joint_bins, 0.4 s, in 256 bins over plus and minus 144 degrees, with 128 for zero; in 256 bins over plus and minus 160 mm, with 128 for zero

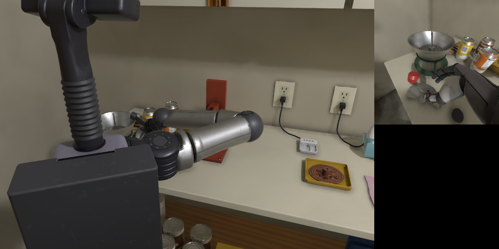R joints 106 82 68 133 -111 -41 88, 439 -122 102, 1 65 -76, 97 -20 -16, 35, tips 13 15 105, 20 63 105, 5 63 106, -9 34 55. Torso joints 746. Base. Camera -572 -48 671, 86 -25 -44, -28 -96 -2

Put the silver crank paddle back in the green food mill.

124 126 125 128 118 131 136 110 128 128 128 128 128 128 128 128 128 128 128 128 128 128 128 128
